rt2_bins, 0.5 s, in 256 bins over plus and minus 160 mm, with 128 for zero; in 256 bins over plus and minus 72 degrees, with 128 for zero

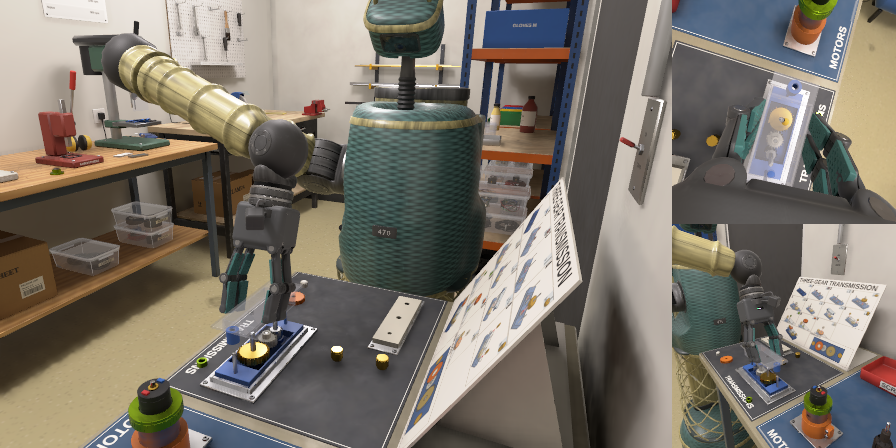R 700 -57 100, 37 -1 -93, -3 -100 0, 58. Camera 1208 270 429, -88 -35 -32, -37 93 1

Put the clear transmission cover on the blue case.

0 128 129 104 128 128 128 137
